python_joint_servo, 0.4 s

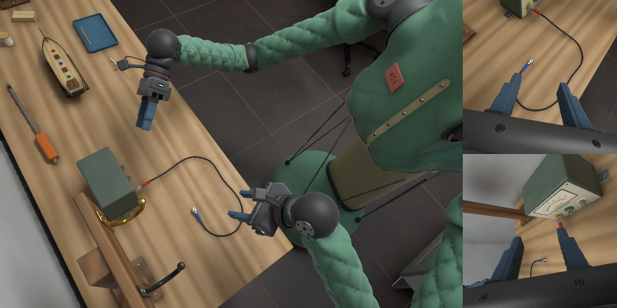R joints 31 25 -16 113 -114 75 34, 798 -113 182, 42 76 -50, 28 -63 -73, 47. L joints 32 46 -29 140 -125 86 19, 607 154 185, 49 -44 -75, -69 -72 -3, 50. Torso joints 621. Camera 764 326 897, -22 -39 -90, -96 26 12
right.servo_j([0.537, 0.435, -0.288, 1.964, -1.981, 1.315, 0.600])
right.gripper.move(0.047)
left.servo_j([0.558, 0.805, -0.510, 2.441, -2.182, 1.494, 0.324])
left.gripper.move(0.050)
torso.move(0.621)

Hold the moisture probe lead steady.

right.servo_j([0.510, 0.372, -0.345, 1.855, -1.993, 1.277, 0.555])
right.gripper.move(0.038)
left.servo_j([0.562, 0.670, -0.703, 2.434, -2.338, 1.625, 0.434])
left.gripper.move(0.041)
